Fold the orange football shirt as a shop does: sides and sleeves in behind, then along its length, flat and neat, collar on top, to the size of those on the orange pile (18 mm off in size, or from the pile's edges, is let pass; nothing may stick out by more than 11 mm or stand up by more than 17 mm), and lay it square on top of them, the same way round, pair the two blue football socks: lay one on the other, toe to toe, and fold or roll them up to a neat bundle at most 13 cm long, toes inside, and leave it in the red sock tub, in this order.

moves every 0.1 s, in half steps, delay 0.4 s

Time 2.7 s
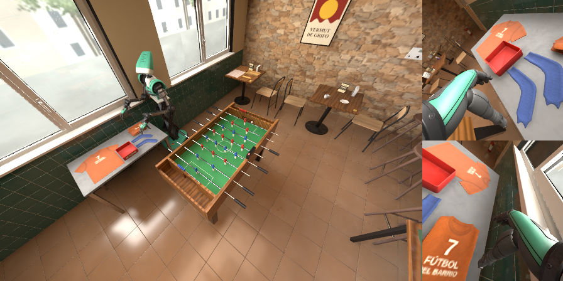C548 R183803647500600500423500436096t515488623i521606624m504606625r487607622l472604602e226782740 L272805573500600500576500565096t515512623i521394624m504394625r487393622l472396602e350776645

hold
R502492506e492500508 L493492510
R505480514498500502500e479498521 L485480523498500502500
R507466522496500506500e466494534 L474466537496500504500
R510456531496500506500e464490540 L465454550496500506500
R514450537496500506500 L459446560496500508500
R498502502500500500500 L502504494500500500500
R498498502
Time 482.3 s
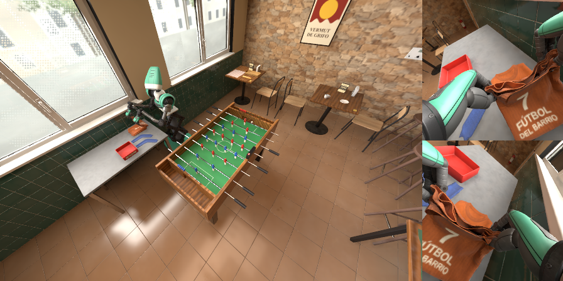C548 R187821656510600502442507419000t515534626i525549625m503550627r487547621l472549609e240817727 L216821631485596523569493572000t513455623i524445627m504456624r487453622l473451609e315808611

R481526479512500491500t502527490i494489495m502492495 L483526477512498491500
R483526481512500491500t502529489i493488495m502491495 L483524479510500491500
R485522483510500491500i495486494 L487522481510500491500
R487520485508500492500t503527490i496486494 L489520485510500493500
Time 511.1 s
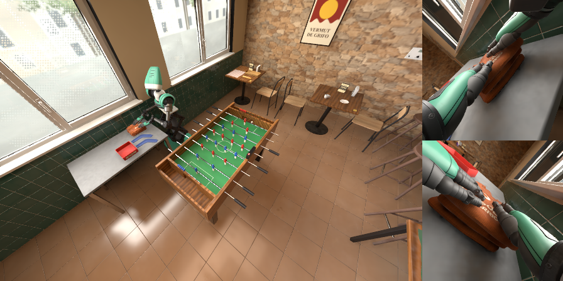C548 R200858666477593470444462427029t556604574i526643597m504653602r482645598l460623585e278816763 L226858648464593490590537524029t555396574i527357597m505347602r483356598l460377585e334811606

R502506500 L502508500
R500508502 L500508502
R500506502 L500508502
R500504500 L502508500
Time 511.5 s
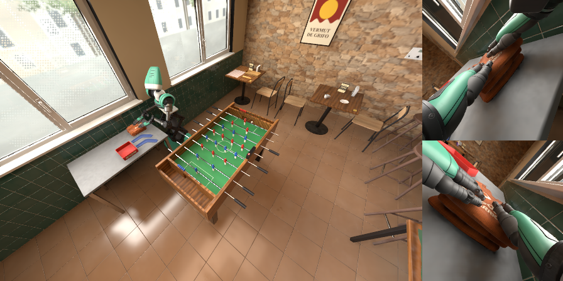C548 R200859666477593470444462427029t556604574i526643597m504653602r482645598l460623585e278816763 L226859648464593490590537524029t555396574i527357597m505347602r483356598l460377585e335811606

R500504500 L502508500m499500501
R500504500
R500506500 L500504500
R500506502 L500506500m500502503
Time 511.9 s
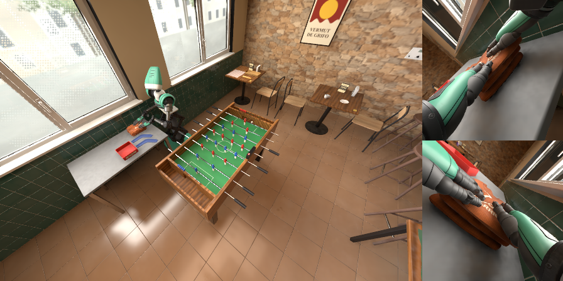C548 R200860666477593470444462427029t556604574i526643596m504654602r482645598l460623585e278816763 L226860648464593490590537524029t555396574i527357597m505346601r482355597l460377585e335812607

R500506502m500499500
R500506502 L502506500m500503503
R500506500 Lr500501502
hold
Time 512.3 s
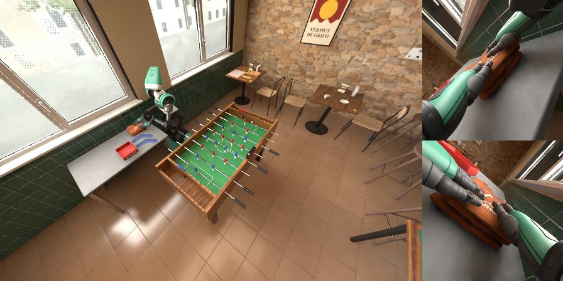C548 R200861666477592470444462427030t556604574i526643596m504654602r482645597l460623585e278816763 L227861648463593490589538524030t555396574i527356596m504345600r482355597l460377585e335812607

R500504500i501500502 L500506500m500503503
L500508500m500504504
R500504500m501498502 Li500502502r500502502
R500506500i500498502m501498503
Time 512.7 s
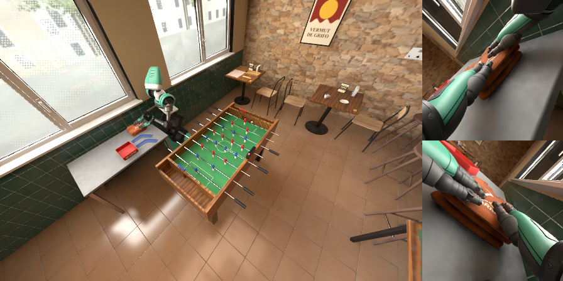C548 R200862666477592470444462427030t556604574i526644596m504654600r483645597l460623585e278815763 L227861648463592490589538524030t555396574i527356596m504345600r482354596l460377585e335812607

R500506500502500498500i500498502 Lm500505505
Ri500498502 Lr500502503
Rm500497504 Li500502503m500505506
Ri500498503r499499502 Lr500503503
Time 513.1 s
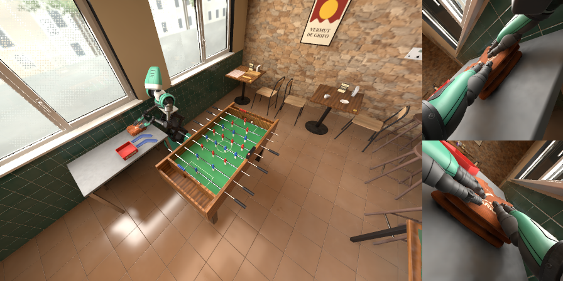C548 R200862666476592469444461427030t555604574i527644596m504654600r483645597l460623585e278815763 L227861648463592490589539524030t555396574i527356596m504345600r482354597l460377585e335812608

hold
R500502500 L502504500m500505506
R500488500i500497503 L502492500m500505506
R500472500t500500501i500498502m501497503r500499501 L502476498i501502502
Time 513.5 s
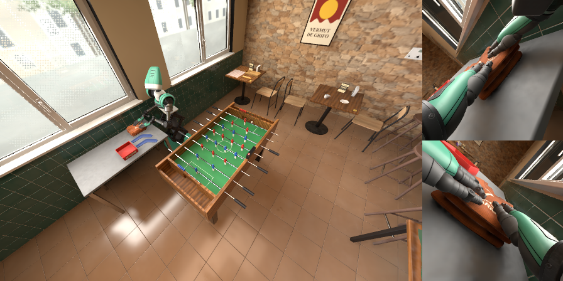C548 R200862666476592469444461427030t555604574i527644596m504654601r482646597l460623585e278815763 L227861648462592490589539524030t555396574i527356596m504346600r482355597l460377585e335812608

R500456500r500499500 L500458498
R500448500i500501499m501500500r500500499 L498448500i500500499r500499499
R500452500i500501498m500502498 L498452500i500498498m500498498
R500462500t501500499i500501498m499502498 L500462498m500496496
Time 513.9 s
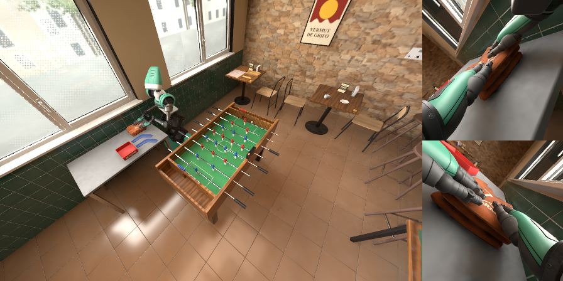C548 R200860666477593470444462427028t556604574i527642599m504652604r482644599l460623585e278815763 L227859648463593490589538524028t555396574i527358598m504349604r482357599l460377585e336812607

R500480500 L500480498r500499499
R500494498t500500499 L500492500
Rt499500500 Lm500500499
hold
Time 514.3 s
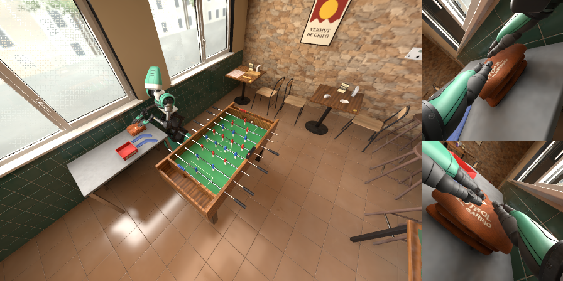C548 R200850666477593470443463427029t556604575i527643598m505653603r482644598l460623585e278815764 L227849648464593490590537524029t555396574i527356597m504348604r482356598l460377585e335810605

hold
R500498498 L500500498
R501490490 L509492488500502498500e505488484
R499482478502500498500 L517484477500504496500e514480471
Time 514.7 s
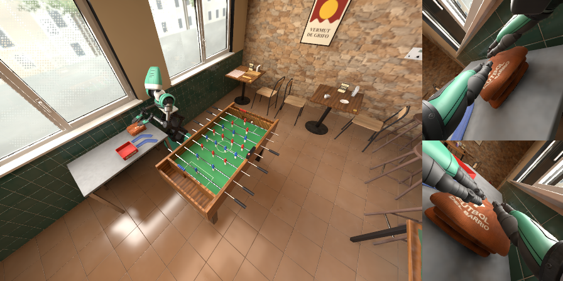C548 R200849666477593470443463427029t555604574i527643597m504653603r482644598l460623585e278815764 L227848648464593490590537524029t555396574i527356597m504347603r482355597l460377585e335810605

R500476466504500496500 L526478467500504494500e524476463
R500472460506500496500 L530474459502506494500e530470459
R500468452506500496500 L534470456502506492500e534462456
R501466446506500494500e465520448 L536466452503508490500
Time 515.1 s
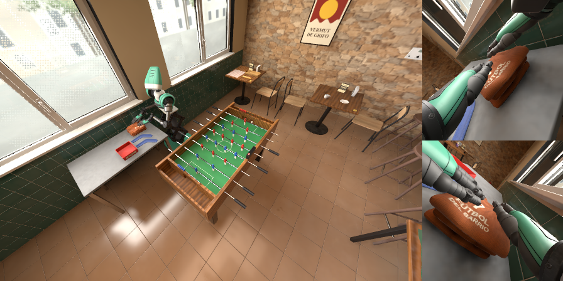C548 R200847664478593471443463426029t555604574i527643597m504653602r482644598l460623585e277816762 L229847646465593491590536523029t555396574i527356597m504347602r482355597l460377585e336808602

R501464442506500494500e448516451 L539466450503510490500
R501464438508500494500e449514441 L539466448501510490500
R501466432508500494500e449510433 L537466448501508488500
R502468426506500494500e437504435 L535470450503510486500
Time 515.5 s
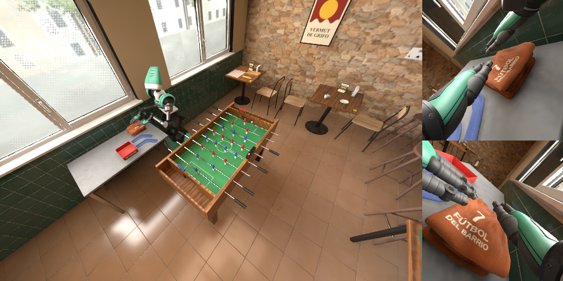C548 R201841654481595475442469425029t555604574i527643597m504653602r482644598l460623585e272821751 L236841636470595494593530519029t555396574i527356597m504347602r482355597l460377585e343800592

R504474424506500494500e435498435 L530476453503510488500
R504478422506500494500e435492435 L528480459503510488500
R504480420506500494500e441486433 L524482461501508490500
R504484420504500496500e441480437 L522484463500506492500
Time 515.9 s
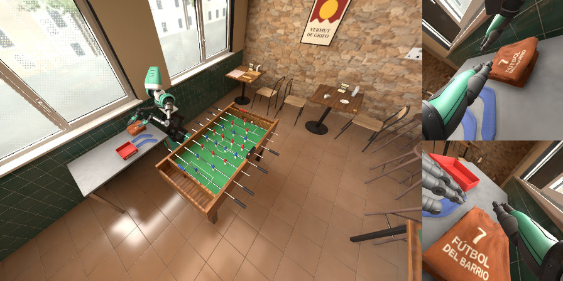C548 R201834640485597481441475423029t555604574i527643597m504653602r482644598l460623585e260823738 L245834626478597496597522512029t555396574i527356597m504347602r482355597l460377585e352789584

R506486420504500496500e439472441 L520488465500506492500
R506488420504500496500e439466443 L516488465500506492500
R508488420502500496500e445462441 L514490465500506494500
R508490420502500496500e451458441 L512492469500506494500
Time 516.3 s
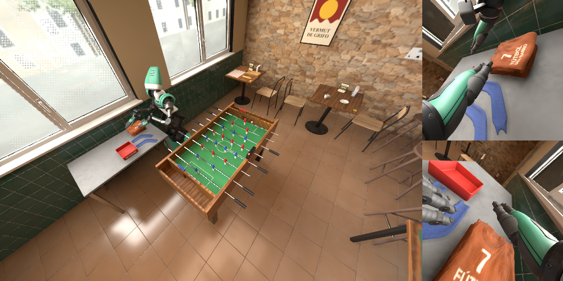C548 R202830623489598486440482422029t555604574i527643597m504653602r482644598l460623585e247820723 L250830617485599498599515507029t555396574i527356597m504347602r482355597l460377585e358779580

R508492424502500498500e457456442 L508492470500506492500
R508492426502500498500e461452444 L503492472500506494500
R507494432502500496500e467452446 L501494478500506494500
R507494436e475452447 L501496482500504494500
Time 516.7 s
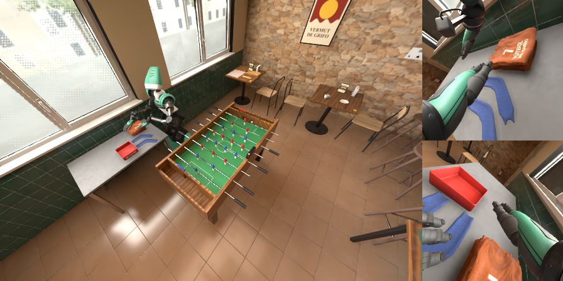C548 R204828606491599489439486422029t555604574i527643597m504653602r482644598l460623585e235812710 L254828610490599499599510502029t555396574i527356597m504347602r482355597l460377585e362774579

R509496442500500498500e491462449 L499498486500504496500
R509496448502500498500 L497498488500504496500
R508498458 L497498490
R506498466500500498500 L496498494500502498500
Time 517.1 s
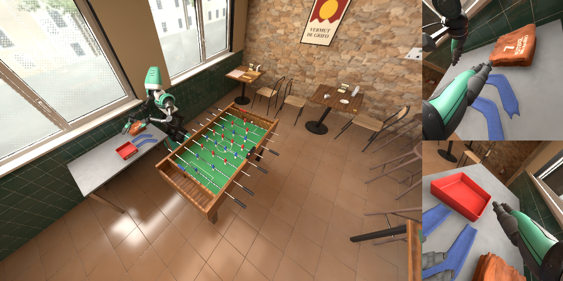C548 R206827591493599492439489421029t555604574i527643597m504653602r482644598l460623585e228801698 L254827605495600500600505498029t555396574i527356597m504347602r482355597l460377585e362771578

R503500482 L498500498500502498500
R500498494
hold
hold
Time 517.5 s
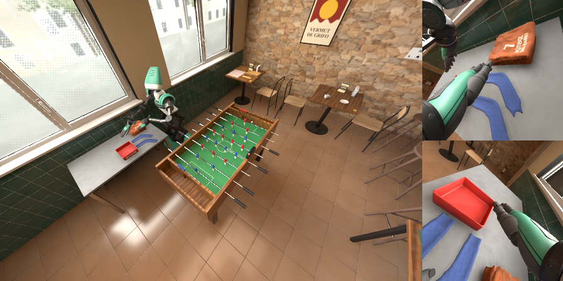C548 R207827582494600493439491421029t555604574i527643597m504653602r482644598l460623585e229797690 L254827603497600500600503496029t555396574i527356597m504347602r482355597l460377585e362771578

Lt504502501i499502502
Lt519519511i498510510m500506506r501502502
Lt522548530i496523520m500520516r502511511l502503504
Lt500576544i495531523m500532519r504523518l506509510
Lt457591541i496523516m500532516r504530519l510516515
